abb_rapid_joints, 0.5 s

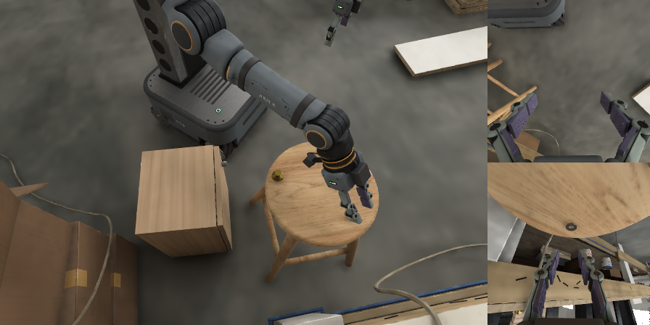R joints 38 8 46 4 -46 3, 731 -313 524, 61 -9 -79, 14 99 -1, 36. L joints 0 0 101 0 -101 0, 422 216 489, 0 0 -100, 0 100 0, 106. Torso joints 460. Camera 646 -616 1141, -28 36 -89, 82 57 -3
T_ROB_R: MoveAbsJ [37.6,8.1,46.4,4.0,-46.0,3.4], vmax, fine, tool0;
T_ROB_R: g_MoveTo 35.8;
T_ROB_L: MoveAbsJ [-0.2,0.0,101.5,-0.1,-101.2,0.0], vmax, fine, tool0;
T_ROB_L: g_MoveTo 106.0;
Set_torso [459.9];

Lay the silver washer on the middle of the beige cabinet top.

T_ROB_R: MoveAbsJ [36.8,8.2,49.2,4.1,-48.0,3.6], vmax, fine, tool0;
T_ROB_L: MoveAbsJ [0.0,0.0,102.7,0.0,-102.7,0.0], vmax, fine, tool0;
Set_torso [417.4];
